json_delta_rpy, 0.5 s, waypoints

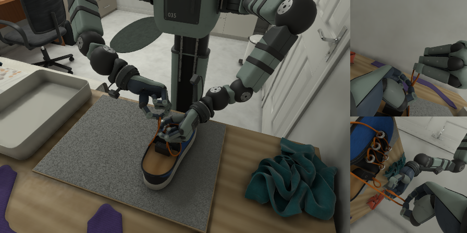R 621 98 230, 71 55 -44, -61 80 1, 0, tips 15 32 91, 16 43 92, 5 37 54, -8 35 48. L 618 86 176, 34 -91 -24, -94 -35 -1, 0, tips 14 -30 90, 16 -44 92, 6 -38 54, -8 -35 48. Base. Camera 939 224 582, -68 -19 -71, -30 95 3

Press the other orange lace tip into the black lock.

{"right": {"position": {"x": 0.2, "y": -0.1, "z": 0.0}, "grip": 0.10, "thumb": {"thumb_x": 0.0, "thumb_y": -6.7, "thumb_z": -1.1}, "index": {"index_x": -1.0, "index_y": 10.6, "index_z": -1.1}, "middle": {"middle_x": 0.0, "middle_y": -0.2, "middle_z": 6.7}, "ring": {"ring_x": 0.0, "ring_y": -1.0, "ring_z": 7.4}}, "left": {"position": {"x": -0.3, "y": 0.2, "z": -0.1}, "thumb": {"thumb_x": 0.3, "thumb_y": -3.0, "thumb_z": -1.4}, "index": {"index_x": 0.7, "index_y": 2.9, "index_z": -2.2}, "middle": {"middle_x": 0.0, "middle_y": 0.0, "middle_z": -0.1}, "ring": {"ring_x": 0.0, "ring_y": 0.0, "ring_z": -0.1}}}
